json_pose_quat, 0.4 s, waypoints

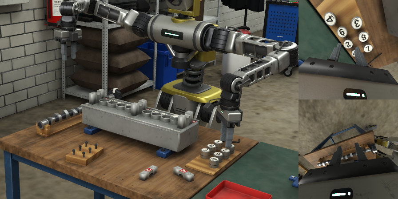R 390 -350 227, 0 0 -100, -100 0 0, 40. L 366 467 75, 0 -1 -100, -61 -80 0, 42. Base. Camera 1742 1293 738, -72 -62 -31, -66 75 4
{"right": {"position": [0.390, -0.350, 0.227], "rotation": [0.000, -0.707, 0.707, 0.001], "gripper": 0.040}, "left": {"position": [0.366, 0.467, 0.075], "rotation": [0.003, 0.947, -0.320, 0.001], "gripper": 0.042}, "base": [0.000, 0.000, 0.000]}

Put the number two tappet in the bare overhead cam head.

{"right": {"position": [0.389, -0.350, 0.227]}, "left": {"position": [0.366, 0.468, 0.042], "rotation": [0.003, 0.947, -0.321, 0.001]}}
